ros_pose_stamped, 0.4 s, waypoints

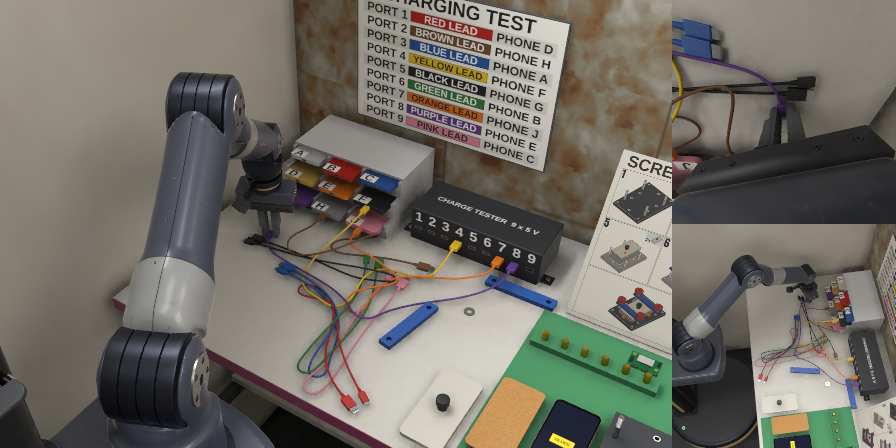R 595 253 12, 8 4 -100, -40 92 0, 11. Base. Camera -325 -537 980, 65 44 -62, 55 -83 -2
pose: {position: {x: 0.5953, y: 0.2534, z: 0.0118}, orientation: {x: -0.206, y: 0.978, z: 0.009, w: 0.043}}
gripper: {position: 0.0108}
base: {forward: 0.0000, left: 0.0000, turn_left: 0.000}

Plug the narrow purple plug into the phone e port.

pose: {position: {x: 0.6048, y: 0.2456, z: 0.0391}, orientation: {x: -0.185, y: 0.981, z: 0.007, w: 0.052}}
gripper: {position: 0.0000}
base: {forward: 0.0002, left: 0.0000, turn_left: 0.000}
